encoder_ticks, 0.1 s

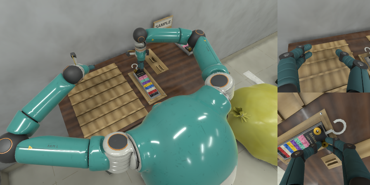R joints 96 53 -59 100 -90 100 -85, 494 -123 60, -1 -1 -100, 89 -45 0, 9, tips 0 -13 144, 12 12 146, -12 14 147. L joints 94 85 -57 127 -115 62 -33, 558 193 185, 72 -23 -65, -30 -95 0, 63, tips 0 41 146, 12 -40 147, -12 -40 146. Torso joints 430. Base. Camera -96 240 811, 49 -28 -83, -53 -85 -3
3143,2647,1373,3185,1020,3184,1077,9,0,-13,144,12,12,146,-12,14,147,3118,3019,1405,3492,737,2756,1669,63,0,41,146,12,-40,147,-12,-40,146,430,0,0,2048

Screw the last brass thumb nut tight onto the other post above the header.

3141,2646,1376,3185,1015,3184,1418,0,0,-8,143,12,9,145,-12,7,145,3118,3019,1404,3492,737,2757,1669,64,0,41,146,12,-40,147,-12,-40,147,430,0,0,2048
